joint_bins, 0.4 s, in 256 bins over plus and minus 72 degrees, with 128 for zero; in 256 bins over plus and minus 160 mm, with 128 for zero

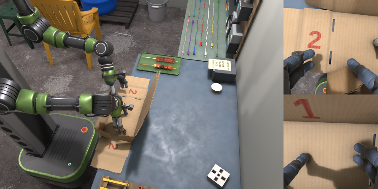R joints -15 14 69 39 -69 85, 565 -36 801, 22 -1 -97, 9 -100 3, 82, tips 0 -50 146, 12 50 147, -12 48 147. L joints -4 -4 92 42 -70 76, 514 120 825, 38 -1 -93, -3 -100 0, 59, tips 0 39 145, 12 -37 147, -12 -37 147. Torso joints 714. Base. Camera 797 -524 1684, -16 59 -79, 97 22 -4

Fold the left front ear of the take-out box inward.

128 128 128 128 128 128 203 128 127 128 128 128 128 128 129 127 147 140 127 136 103 123 120 128 128 128 128 128 128 128 128 128 128 128 128 128
